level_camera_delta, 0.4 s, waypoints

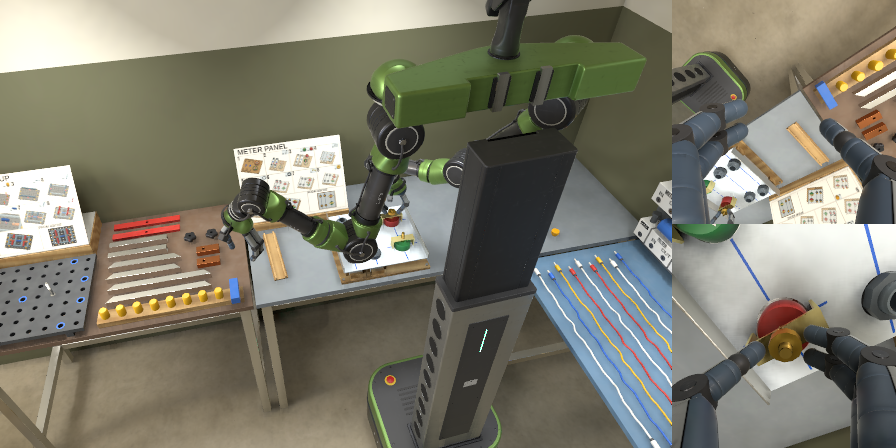R 197 1306 1485, -1 100 0, -98 -1 21, 33, tips 0 -25 144, 12 26 146, -12 25 146. L -284 1044 1022, 0 100 0, -88 0 47, 64, tips 0 41 145, 12 -40 146, -12 -40 146. Base. Camera 1423, -1 68 73, 100 2 0

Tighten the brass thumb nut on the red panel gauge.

R500499501501384500504t500498501i500501500m500502501 L500500499500500500501t500500500i500500500m500500500 B500500500
